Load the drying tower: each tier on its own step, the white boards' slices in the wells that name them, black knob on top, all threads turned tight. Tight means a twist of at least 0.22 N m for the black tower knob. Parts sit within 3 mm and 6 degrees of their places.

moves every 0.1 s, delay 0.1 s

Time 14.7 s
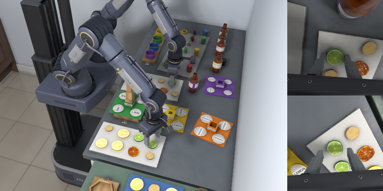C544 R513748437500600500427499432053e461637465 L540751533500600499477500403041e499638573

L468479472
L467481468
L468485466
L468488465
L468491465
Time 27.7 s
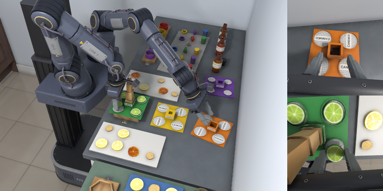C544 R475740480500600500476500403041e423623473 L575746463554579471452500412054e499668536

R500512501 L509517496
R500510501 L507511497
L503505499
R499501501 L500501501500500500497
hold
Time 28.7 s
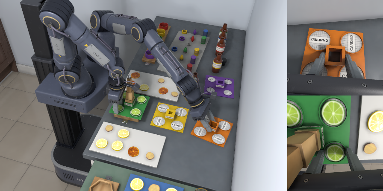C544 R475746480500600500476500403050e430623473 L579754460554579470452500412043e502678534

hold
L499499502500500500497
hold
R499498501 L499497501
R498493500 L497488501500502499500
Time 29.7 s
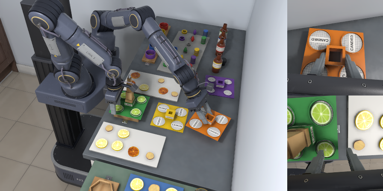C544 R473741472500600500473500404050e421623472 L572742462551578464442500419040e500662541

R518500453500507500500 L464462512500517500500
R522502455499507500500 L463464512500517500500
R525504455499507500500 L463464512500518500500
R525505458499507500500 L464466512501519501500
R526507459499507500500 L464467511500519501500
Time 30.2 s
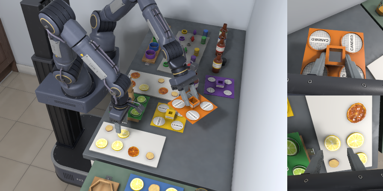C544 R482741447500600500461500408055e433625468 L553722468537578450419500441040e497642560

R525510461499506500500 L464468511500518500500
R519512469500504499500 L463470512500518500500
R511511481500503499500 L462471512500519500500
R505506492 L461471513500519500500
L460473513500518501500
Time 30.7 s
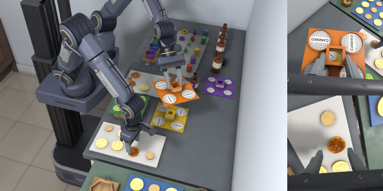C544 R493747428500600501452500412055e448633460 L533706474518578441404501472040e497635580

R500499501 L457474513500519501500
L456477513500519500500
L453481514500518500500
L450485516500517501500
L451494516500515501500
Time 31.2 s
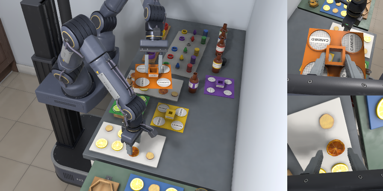C544 R494748427500600500452500412055e449633460 L510693481497579438400501506040e495631593

L453502515500514500500
L464509511500511500500
L476513508500508501500
L489509504
L496502502500501500500
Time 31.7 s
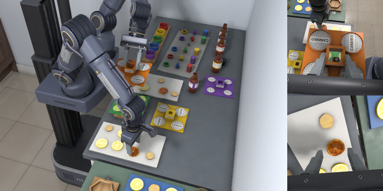C544 R494748428500600500452500412055e449633460 L489695488483579441404500528040e493630598

hold
hold
L500509501500500500490
L500521501500500500490
L500532501500500500490
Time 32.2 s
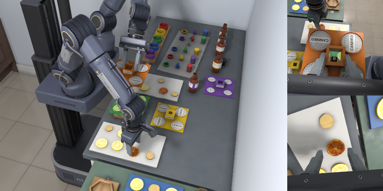C544 R494748428500600500452500412055e449633460 L488698488482579441404500529040e493630598

L499538501
L499538502
L499532502
L499523502
L499515501
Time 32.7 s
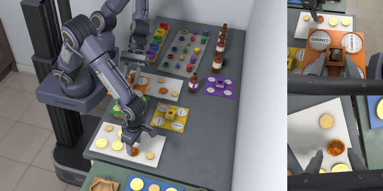C544 R494748428500600500452500412055e449633460 L488716488482579441404500529040e499634592

L499511501
L500509501
L500505501
hold
hold
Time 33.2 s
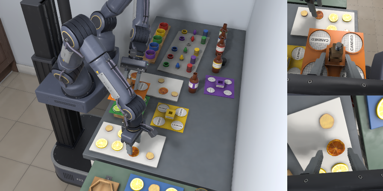C544 R494748428500600500452500412055e449633460 L488723488482579441404500529040e501636589

L499507501
L499514501
L500518501
L500518501
L500515501
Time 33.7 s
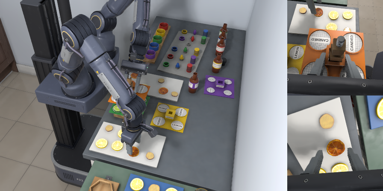C544 R494748428500600500452500412055e449633460 L488728488482579441404500529040e503637587

L500510501500500500513
hold
L500501501
hold
L499498502500499500500
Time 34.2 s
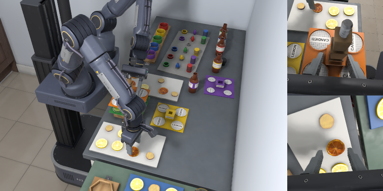C544 R494748428500600500452500412055e449633460 L488733488482579441404500530053e505639584

L500492507501498500500
L502486513502496499500
L504485521503491499500
L504488527506486499500
L504492529507483499500
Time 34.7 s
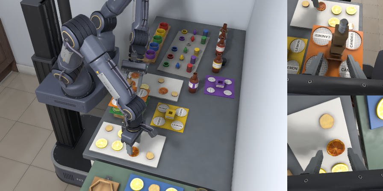C544 R494748428500600500452500412055e449633460 L489729493487581442402500522053e499634589

L503496527507483499500
L503500526508483500500
L503502525508483501500
L502504524507483501500
L501505523507483501500
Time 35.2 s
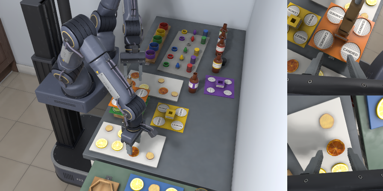C544 R494748428500600500452500412055e449633460 L492727507504588453401499490053e480624593

L501506522508483501500
L500506522508483502500
L500507522507483503500
L500508521507483503500
L500508521507483503500
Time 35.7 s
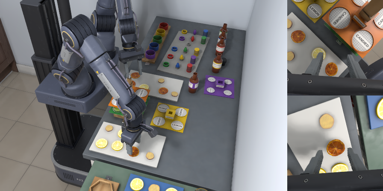C544 R494748428500600500452500412055e449633460 L493731519514594468409499459053e471621592

L500508521506483504500
L500509521506483505500
L499510521506483505500
L499511521505484505500
L499511522505483505500
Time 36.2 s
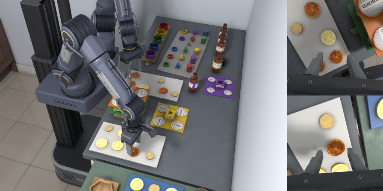C544 R494748428500600500452500412055e449633460 L493736530514598485427500432053e469621590

L500512523505483506500
L500512523504483506500
L500514525504483506500
L499514524503484506500
L500513520502487505500
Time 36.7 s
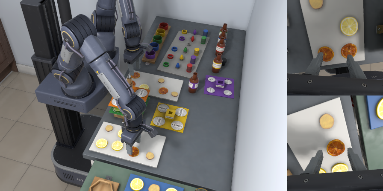C544 R494748428500600500452500412055e449633460 L493743542506600496453500412053e471621587

L500512515502491504500
L500506508501496502500
hold
hold
L499500501
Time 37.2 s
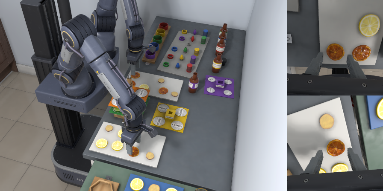C544 R494748428500600500452500412055e449633460 L493748548500600500466500406053e474622586

L499501501
L500509500500499500500
L500516500
L500517500
L499513501
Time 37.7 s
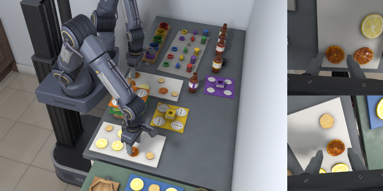C544 R494748428500600500452500412055e449633460 L493752548500600500467500406053e477624582

L499507501
L499502501
hold
L499500501500500500497
hold
hold
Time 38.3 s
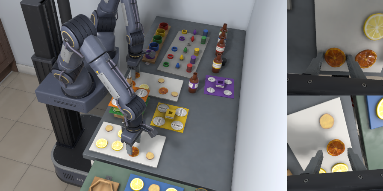C544 R494748428500600500452500412055e449633460 L493755548500600500466500406053e479625578

L499499501500500500497
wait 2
L500499501500500500497
hold
L499498500
L498488497
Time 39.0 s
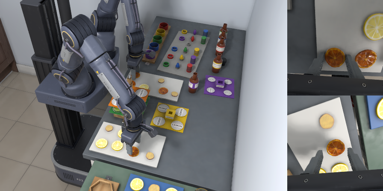C544 R494748428500600500452500412055e449633460 L493755548500600500466500406048e479625578

L497477491
L494468479500500499497
L491463468e486494511
L488465461e490497502
L488469457e492499492
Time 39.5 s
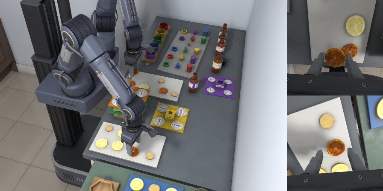C544 R494748428500600500452500412055e449633460 L491742539501600500467500406047e472622584

L488473454e493502483
L487477452e494504477
L487484451e496506470
L487490452e497508467
L489498461e498509470
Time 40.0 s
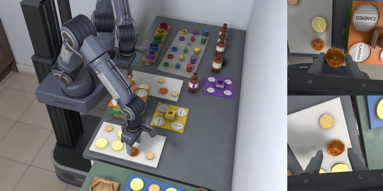C544 R494748428500600500452500412055e449633460 L484729513501600501467501406047e468623574

L492505473e499509476
L496505488e500505488
Le500502496
hold
hold
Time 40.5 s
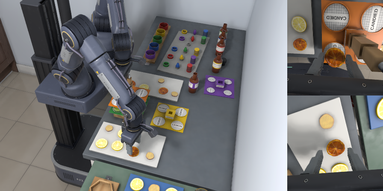C544 R494748428500600500452500412055e449633460 L481729500501600500467501406047e467627564

hold
hold
hold
L500499502
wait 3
L499506501500501501500
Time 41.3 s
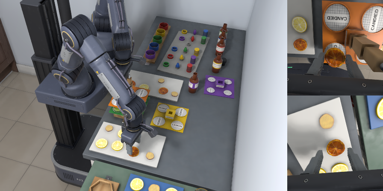C544 R494748428500600500452500412055e449633460 L481729501501600500467500406047e467627564

L499512502
L499513502
L499509501499500500507
L499505501
hold
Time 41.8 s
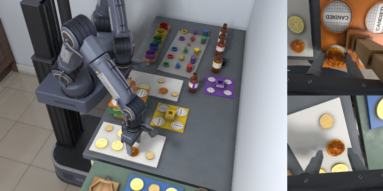C544 R494748428500600500452500412055e449633460 L481735501500600500466500406047e468628562

hold
L500498501
L500492503
L501485507
L504482518500499500500
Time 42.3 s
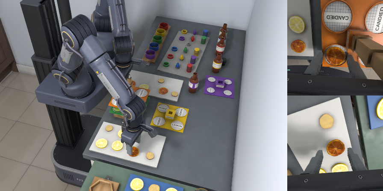C544 R494748427500600500452500412055e449633460 L481733501500600500466500406054e468627563

L507485531500497500500
L509493541500497500500
L509503544500497500500
L508514542500496500500
L507524537500496500500
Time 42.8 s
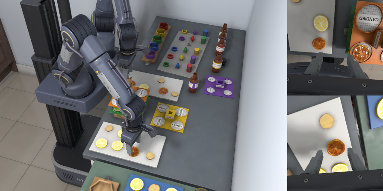C544 R494748428500600500452500412055e449633460 L486730520500600499471499404054e469622578

L505532530501497499500
L503535522501497499500
L501530513
L501522507500499500500
L500511503
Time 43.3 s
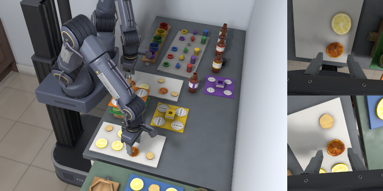C544 R494748427500600500452500412055e449634460 L488746531500600500475500403054e472624576

hold
hold
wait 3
L499499500
hold
hold
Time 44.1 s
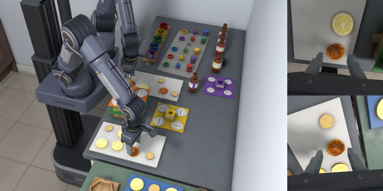C544 R494748428500600500452500412055e449633460 L488748532500600500476500403054e473625574

hold
L500509501
L500517501
L500517501
L500514501
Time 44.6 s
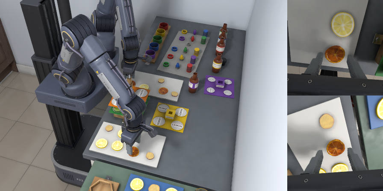C544 R494748428500600500452500412055e449634460 L488752531500600500476500403054e474626570

hold
L499502501
hold
L499500501500499500497
hold
L500499501
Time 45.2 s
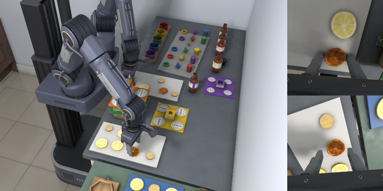C544 R494748428500600500452500412055e449633460 L488755531500600500476500403054e476628567

hold
L500499501499500500497
hold
L499500501500500500497
hold
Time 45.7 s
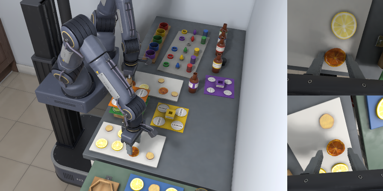C544 R494748428500600500452500412055e449633460 L488755531500600500477500403049e476628567

L499494500
L499484499500500500497
L497472495
L494462490
L492456485
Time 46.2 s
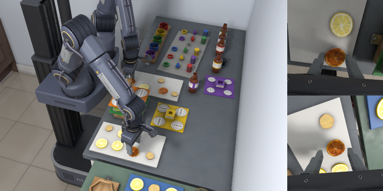C544 R494748428500600500452500412055e449633460 L488749530500600500477500403047e473625572

L490456481
L487460476
L484464470
L482472464
L482483459
